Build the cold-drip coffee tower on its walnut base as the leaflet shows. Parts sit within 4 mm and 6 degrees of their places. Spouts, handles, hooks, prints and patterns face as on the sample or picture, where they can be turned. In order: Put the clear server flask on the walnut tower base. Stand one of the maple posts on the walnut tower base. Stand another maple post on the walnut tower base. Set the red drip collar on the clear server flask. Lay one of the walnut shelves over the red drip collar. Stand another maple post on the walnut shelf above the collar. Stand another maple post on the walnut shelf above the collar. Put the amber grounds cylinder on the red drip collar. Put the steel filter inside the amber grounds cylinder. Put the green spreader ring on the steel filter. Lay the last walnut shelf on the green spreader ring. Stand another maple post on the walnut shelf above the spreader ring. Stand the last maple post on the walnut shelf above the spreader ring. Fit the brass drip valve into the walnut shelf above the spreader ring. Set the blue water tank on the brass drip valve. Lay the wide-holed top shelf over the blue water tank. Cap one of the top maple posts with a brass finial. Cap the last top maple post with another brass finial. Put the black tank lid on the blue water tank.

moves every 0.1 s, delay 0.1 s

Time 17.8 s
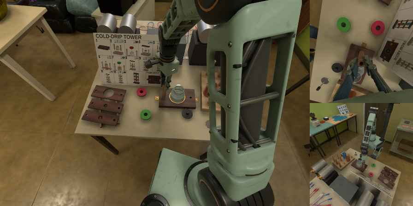C559 R512640363501600499448501585021e524511300

hold
hold
R500499500
R500493500
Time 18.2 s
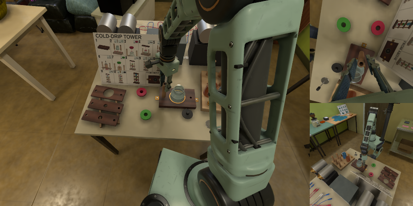C559 R513640362501600499448501585035e524511299

R500486500
R501477500
R504471501
R517472504
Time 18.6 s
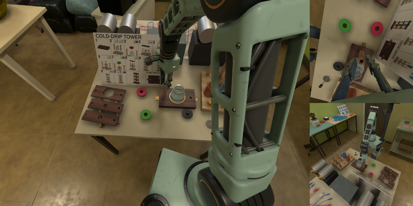C559 R513633362501600500448501585035e526508294

R531477507
R543483510
R550488510499500500510
R552492511500500500500
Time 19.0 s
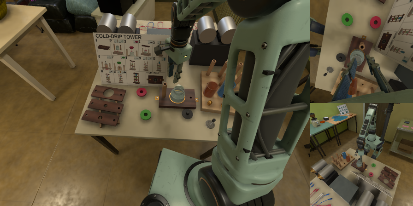C559 R527623366500600499448501585035e532506293

R554494512
R554495512
R552497511
R553497512
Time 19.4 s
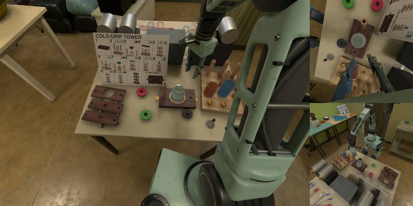C559 R550621371500600499448501585045e540507296

R554497512
R553499511
R553500511
R553501512
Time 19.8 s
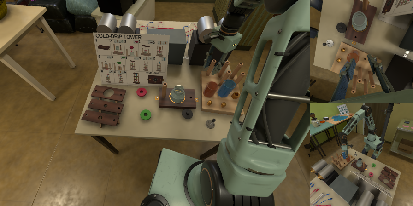C559 R574620375500600499448501585045e549512303

R552504511
R547510510
R538515508501500500500
R524516505
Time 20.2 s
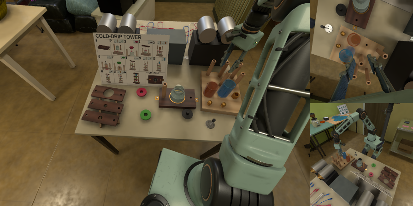C559 R595623380500600499448501585045e559520309

R509514502
R500508501
hold
R500500500
